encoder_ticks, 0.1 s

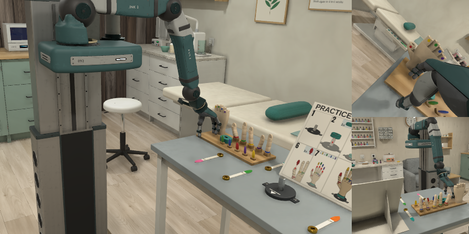R joints -90 81 84 -23 0, 40 586 33, 0 1 -100, -1 100 1, 71, tips 15 4 125, 21 90 126, 4 90 125. Torso joints 870. Base. Camera 1198 -379 587, -79 54 -31, 55 83 5
1019,2964,3008,1789,2047,71,15,4,125,21,90,126,4,90,125,870,0,0,2048

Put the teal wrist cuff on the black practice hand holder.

1033,2948,3045,1730,2045,71,15,4,125,21,90,126,4,89,125,870,0,0,2048
